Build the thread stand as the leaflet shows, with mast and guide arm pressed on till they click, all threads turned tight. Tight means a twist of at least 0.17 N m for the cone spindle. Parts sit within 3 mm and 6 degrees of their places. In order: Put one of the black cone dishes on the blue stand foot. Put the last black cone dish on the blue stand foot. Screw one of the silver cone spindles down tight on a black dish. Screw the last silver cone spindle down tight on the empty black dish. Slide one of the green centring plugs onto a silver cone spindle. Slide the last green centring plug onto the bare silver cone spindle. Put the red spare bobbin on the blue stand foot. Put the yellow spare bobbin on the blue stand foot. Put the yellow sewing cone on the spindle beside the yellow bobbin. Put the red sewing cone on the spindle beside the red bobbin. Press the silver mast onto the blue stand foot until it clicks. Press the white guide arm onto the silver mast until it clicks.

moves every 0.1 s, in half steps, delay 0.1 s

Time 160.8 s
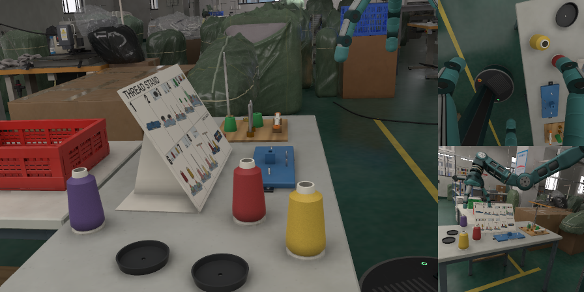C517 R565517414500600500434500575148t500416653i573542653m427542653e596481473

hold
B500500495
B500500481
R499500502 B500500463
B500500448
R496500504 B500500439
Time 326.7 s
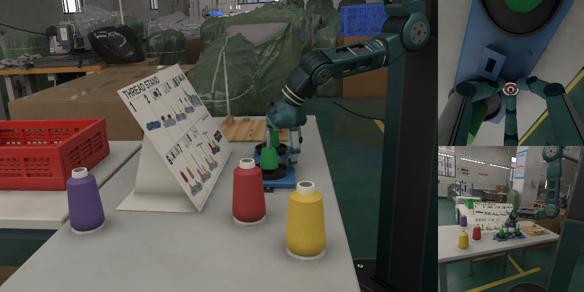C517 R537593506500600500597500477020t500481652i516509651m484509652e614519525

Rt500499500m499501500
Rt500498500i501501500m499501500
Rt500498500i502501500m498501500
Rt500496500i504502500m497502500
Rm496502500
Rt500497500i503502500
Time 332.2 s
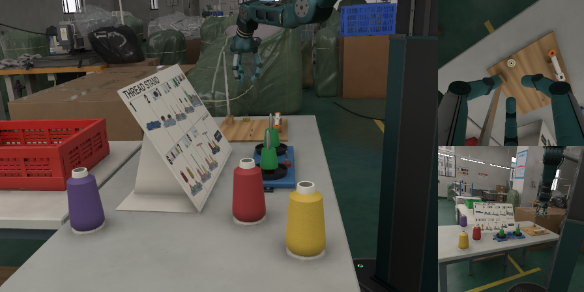C517 R519560635500600500536500407038t500473652i524514653m476514653e565502566

R500542500e499540502
R500538500e500538500
R500538500e500538500
R500538500e499538502
R500536500e499538502
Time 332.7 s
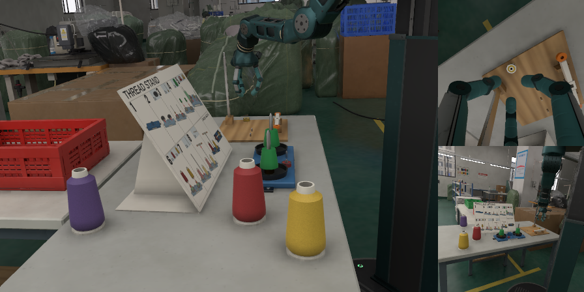C517 R519572635500600500536500407038t500473652i524514653m476514653e565512566

R500536500e500538500
R500536500e500538500
R501536498e500538500
R501532498e500538500
R500524500e499538502
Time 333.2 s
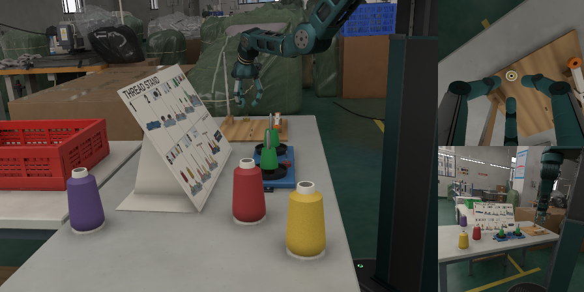C517 R519582635500600500536500407038t500473652i524514653m476514653e565523566

hold
hold
hold
hold
R501502498
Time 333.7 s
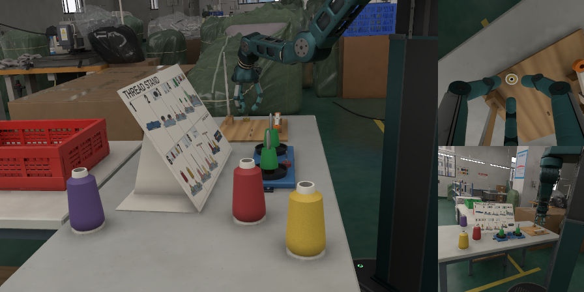C517 R519585635500600500536500407038t500473652i524514653m476514653e565528566

R499512497
R499522497
R500532496
R499538497
R500532500
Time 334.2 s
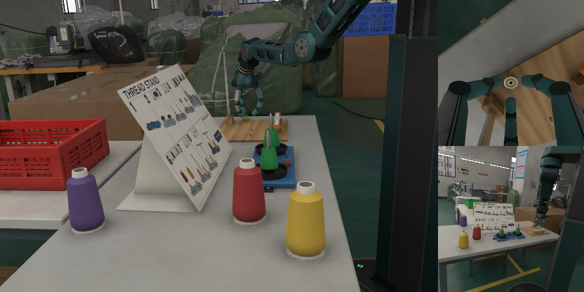C517 R519591635500600500536500407038t500473652i524514653m476514653e565528566

R500522500
hold
hold
R500502500t500502500i498499500m503498500
Rt500507500i493496500m508496500
Rt500504500i497498499m503498499
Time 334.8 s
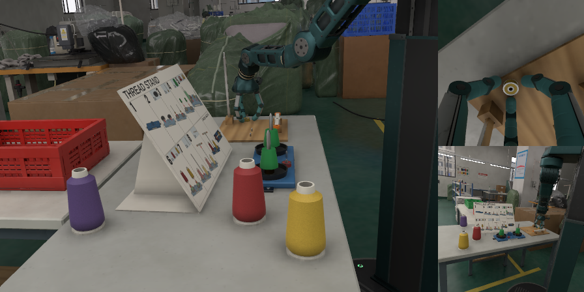C517 R519595635500600500536500407037t500474652i524514652m477514653e565527566

Rt500504499i494497498m506497498
Rt500507498i490494496m510494496
Rt500508497i489494495m511494495
Ri491495496m509495496
hold
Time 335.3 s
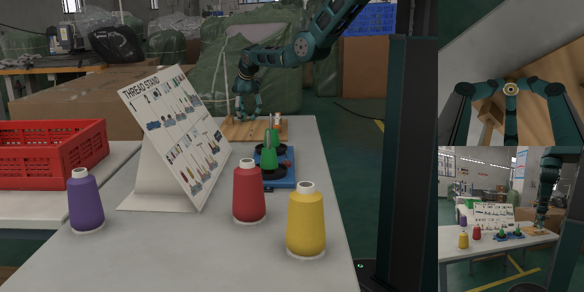C517 R519595635500600500536500407021t500481652i517510651m484509651e565527566

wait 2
R500498500
R500486500
R500472500
R500466500
R501468498
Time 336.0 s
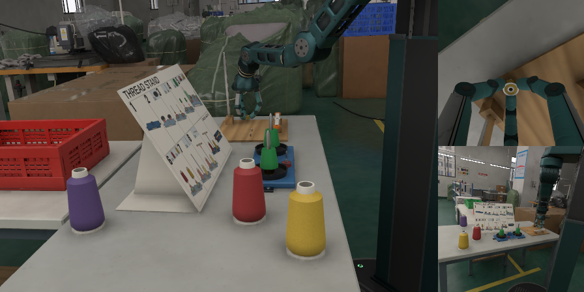C517 R519592635500600500536500407021t500481651i516509651m484509651e565528566

R501480498
R500494500499498497500
hold
R500500500500500500500
hold
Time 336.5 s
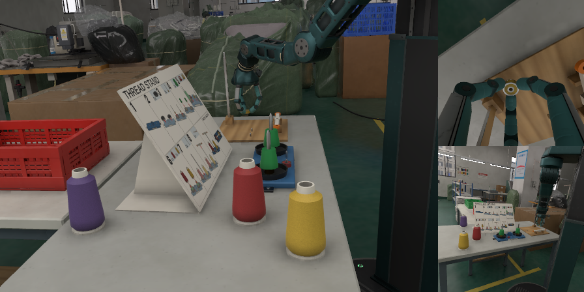C517 R519587635501600500537500407021t500481651i516509651m484509651e565528566

hold
R500498500
R500494500
R499484502e500482500
R500472500e499468502
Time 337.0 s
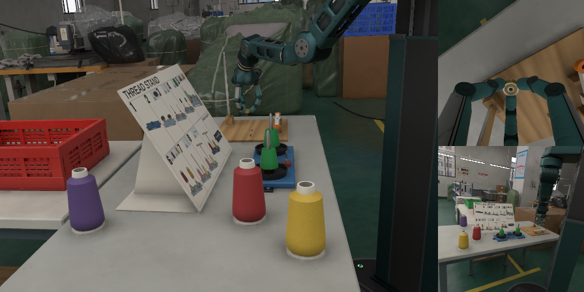C517 R519587635500600500537500407021t500481651i516509651m484509651e565528565

R500460500e500460500
R501454498e500460500
R500448500e500458500
R500454500e500458500
R500458500e500458500
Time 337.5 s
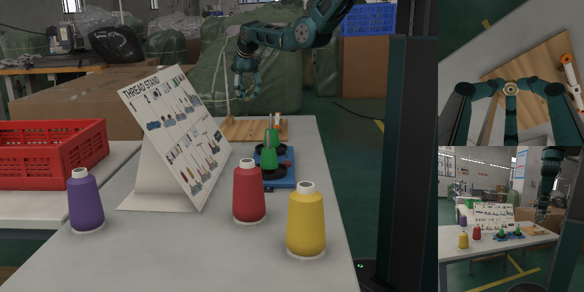C517 R519574635500600500537500407021t500481651i516509651m484509651e565518565

R500460500e500458500
R500458500e500458500
R500458500e500460500
R500460500e500460500
R501462498e500460500
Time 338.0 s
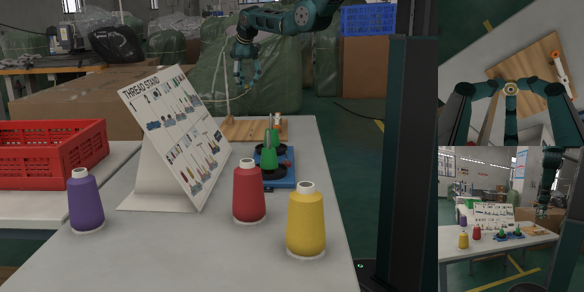C517 R519563635500600500537500407021t500481651i516509651m484509651e565506566

R500460500e500458500
R500460500e500458500
R500458500e500458500
R501458498e500460500
R501460498e500460500
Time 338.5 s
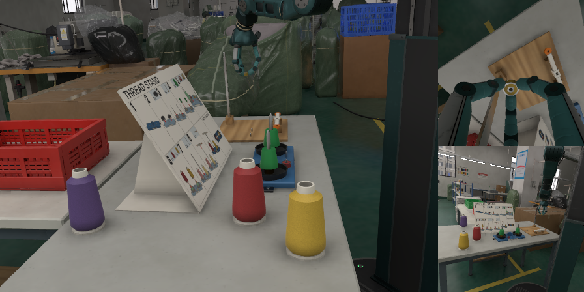C517 R519552635500600500537500407021t500481651i516509651m484509651e565495566

R500460500e500458500
R500462500e500458500
R500468500e500458500
R500478500e500468500
Ri492494496m507495496e500484500
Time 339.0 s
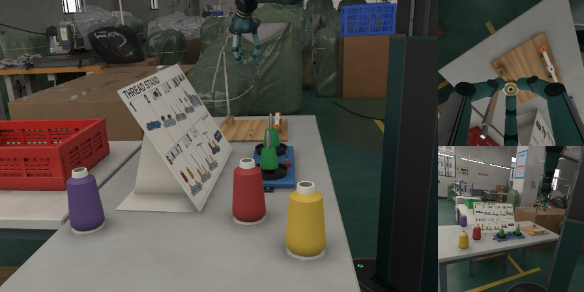C517 R519542635500600500537500407021t500481651i516509651m484509651e565483565

R500496500i493494496m507495496
Ri493494496m507495496
Rt500507497i493494497m507495497
Ri493494497m507495497
Ri493494497m507495497
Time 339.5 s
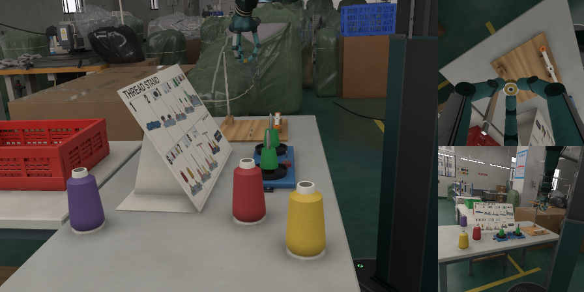C517 R519541635500600500537500407021t500481651i517510651m484509651e565482565

R496500485500502500500i492494496m508494496
R495502466500506500500i492494496m508494496
R496508440500510500500i492494496m508494496
R501512418500514500500i492494496m507494496
R510516402500518500500i492494496m507495496
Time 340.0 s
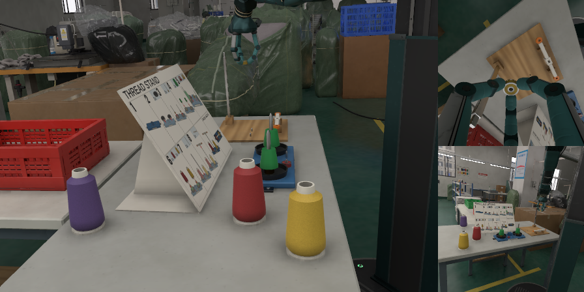C517 R518542625500600500532500405021t500481651i517510651m484509651e566486560

R519518398501520498500i492494496m507495496
R527520400499520497500i492494496m507495496
R533522402498520499500i492494496m507495496
R536522404498520499500i492494496m507495496
R540522406498520499500i492494496m507495497
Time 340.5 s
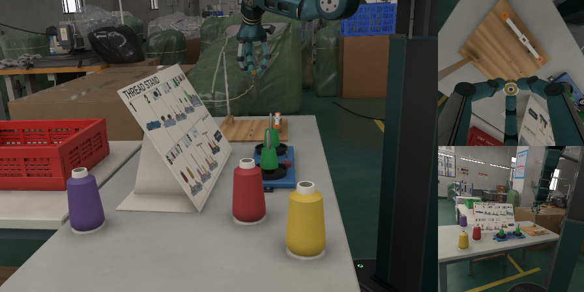C517 R525548598500600500513500401021t500481651i517510651m484509651e576498540

R542524407498522499500i492494496m507495497
R544524406498522499500i492494496m507495497
R546526407499522497500t500506497i492494496m508494496
R547528410501524498500i492494496m508494496
R544528410500524500500i492494496m507494496
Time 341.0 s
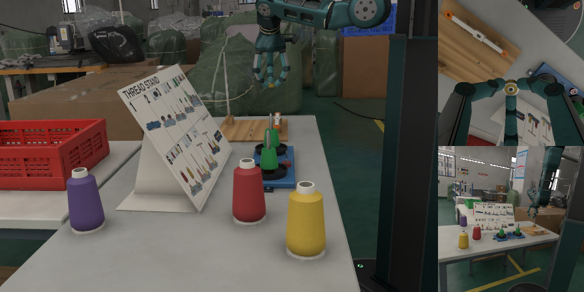C517 R537554572501600501492501400021t500481651i516509651m484509651e591504524

R541530409498524499500i492494496m507494497
R535534406498526499500i492494496m507494497
R529536405498526499500i492494496m507494497
R520540405498526499500i492494496m508494496
R509546406498528499500i492494496m508494496
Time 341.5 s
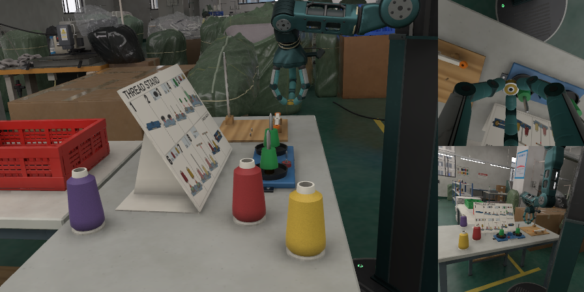C517 R547563546501600501468501405021t500481651i516509651m484509652e605504518

R493552411498528499500i492494496m508494496
R476556417498526499500i492493496m507494496
R464562429498520499500i492493496m507494496
R457566443496516500500i492493496m507494496
R466556465496510500500i492494496m507494496
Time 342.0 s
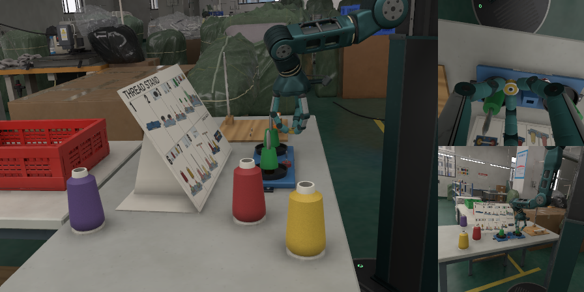C517 R543579525502600502448502415021t500481651i516509651m484509652e598504519

R481540484497506501500i492493496m507494496
R494522495i492493496m507494496
Rt500506498i492493496m507494496
R500500500i492493496m507494496
Ri492493496m507494496
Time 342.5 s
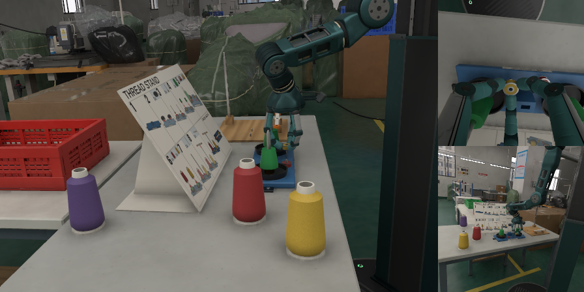C517 R540586521502600500445501417021t500481651i516509651m484509652e589503517

Ri493493496m507494496
R498504499i493493496m507494496
R497510501i493493496m507494496
R499514502i493493496m507494496
R499512502i493493496m507494496
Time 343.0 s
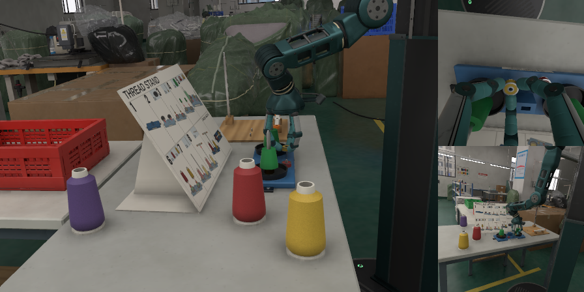C517 R539588521502600500445501417021t500480652i516509651m484509652e588503517

R498508499i493493496m507494496
Ri493493496m507494496
R500500500i493493496m507494496
Ri493493496m507494496
Ri493493496m507494496
R500506500i493493496m507494496
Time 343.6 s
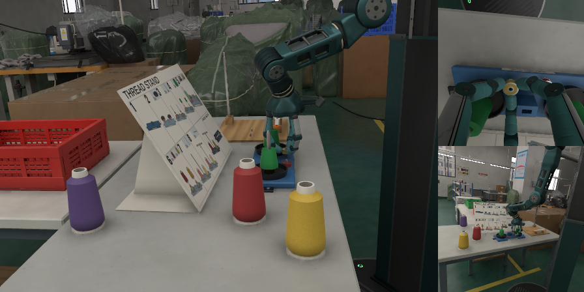C517 R539589521502600500445501417021t500480652i516509651m484509651e587503517

R500516500i493493496m507494496
R500518500i493493496m507494496
R500516500t500505498i494494497m506495497
Rt500502499i497497499m502498499
Rt500499500i501500500m499500500
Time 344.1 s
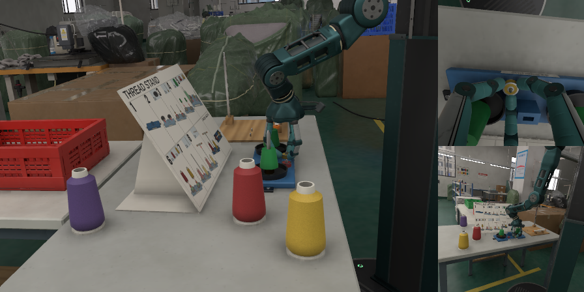C517 R539593521502600500445501417021t500480652i516509652m484509651e585503517

Rt500499500
Rt500498500i502501500m498501500
Rt500498500i502501500m498501500
Rt500495500i504502500m495503500
Rt500495500i505503500m493504500
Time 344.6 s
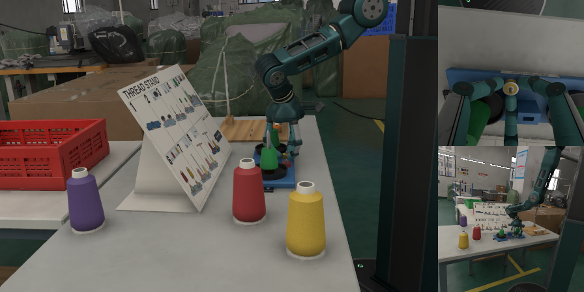C517 R539593521502600500445501417026t500478652i519511652m482510651e585503517

Rt500495501i505503501m493504501
Ri503502501m494504502
hold
hold
R500486500m496502501
R501470498t500497500i504502500m494504501
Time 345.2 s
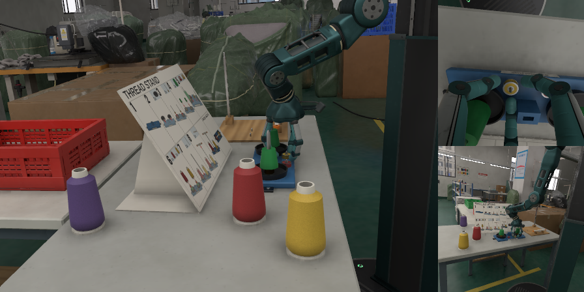C517 R539593521501600500445501417038t500472653i523513652m476514652e585503517

R502452492499500506500t500491500i508505500m493504500
R503440481496500512500t500486500i512507500m491505500
R505440462494500521500t500484500i514508500m488507500
R506446447490502529500t500484500i515509500m487508500
R508452435487502531500
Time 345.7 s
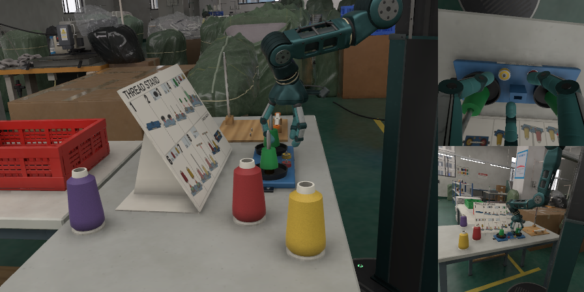C517 R539580517492600498445494417065t500458653i535520653m465520653e596504518

R509456424482500531500
R507460414478500527500
R503464408476500522500
R503466403475500514500
R502470401476500508500
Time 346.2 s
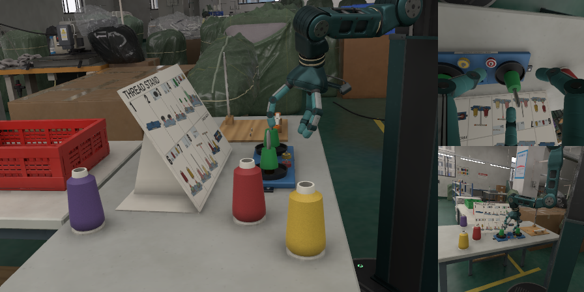C517 R541567495466592482449466421087t500448653i545526653m455526653e608504524

R501472400479498503500
R499474399479498501500
R499476399480498499500
R499478399481498497500
R499480399484498496500
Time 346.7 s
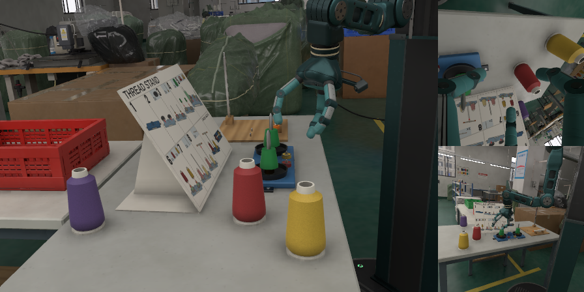C517 R541560467463586465451449429087t500448653i545526653m455526653e601504521

R498482396487498496500
R498484396487500498500
R497486398489500499500
R495486402490500502500
R496488409488502505500
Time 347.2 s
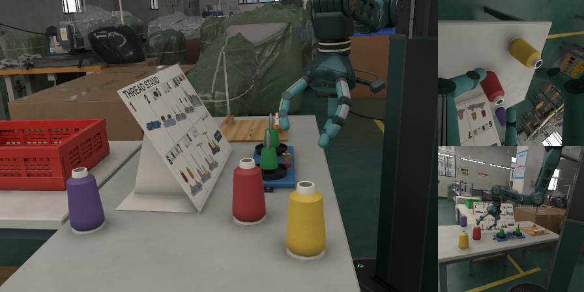C517 R540555438464582454450442435087t500448653i545526653m455526653e591503507

R497492429490502506500
R498494454496500504500
R499496479496500503500
hold
hold
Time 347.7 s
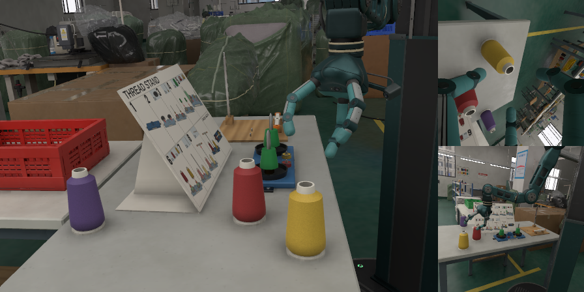C517 R540553422460577450452436440087t500448653i545526653m455526653e587500497

hold
R500502500
R497508496
R494520495
R488536492502500501500
